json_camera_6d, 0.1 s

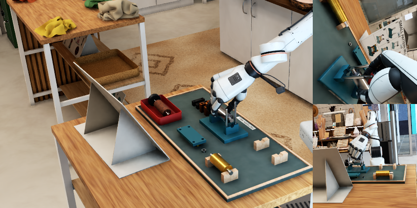R 234 24 1877, -15 55 82, -91 25 -33, 16, tips 24 40 176, 24 90 178, 9 64 89, -15 61 79, -31 59 72. Camera 994, -8 -88 -46
{"arm": {"position": [0.234, 0.024, 1.877], "rotation": [0.390, 0.794, -0.466, -0.909, 0.251, -0.334], "gripper": 0.016, "thumb": [0.024, 0.040, 0.176], "index": [0.024, 0.090, 0.178], "middle": [0.009, 0.064, 0.089], "ring": [-0.015, 0.061, 0.079], "little": [-0.031, 0.059, 0.072]}}

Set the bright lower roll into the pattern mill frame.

{"arm": {"position": [0.234, 0.022, 1.875], "rotation": [0.390, 0.794, -0.466, -0.908, 0.250, -0.335], "gripper": 0.001, "thumb": [0.026, 0.074, 0.164], "index": [0.027, 0.058, 0.165], "middle": [0.009, 0.064, 0.089], "ring": [-0.015, 0.061, 0.079], "little": [-0.030, 0.059, 0.073]}}
